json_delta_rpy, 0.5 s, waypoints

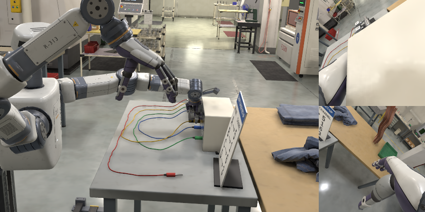R 399 -489 1313, 0 0 -100, 100 0 0, 96, tips 15 -12 123, 21 106 124, 4 106 125, -13 107 122, -28 104 102. L 747 474 907, 12 1 -99, -9 -100 -2, 11, tips 5 -29 123, 22 -54 125, 6 -56 125, -10 -43 56, -22 -42 51. Base. Camera 327 -1346 1562, 12 95 -30, 99 -11 3

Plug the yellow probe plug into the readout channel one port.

{"right": {"position": {"x": 3.0, "y": 0.3, "z": -0.8}, "rotation": {"roll": 0.0, "pitch": 0.1, "yaw": 0.0}}, "left": {"position": {"x": -30.5, "y": -11.1, "z": 25.2}, "rotation": {"roll": 0.1, "pitch": 0.9, "yaw": -0.3}, "grip": 0.31, "thumb": {"thumb_x": 13.4, "thumb_y": 5.3, "thumb_z": 1.0}, "index": {"index_x": 2.3, "index_y": -14.2, "index_z": 0.7}, "middle": {"middle_x": -0.1, "middle_y": -11.0, "middle_z": 0.9}, "ring": {"ring_x": 0.1, "ring_y": 2.6, "ring_z": 6.5}, "little": {"little_x": 0.8, "little_y": 1.9, "little_z": 6.8}}, "base": {"forward": 0.0, "left": 0.1, "turn_left": 0.0}}
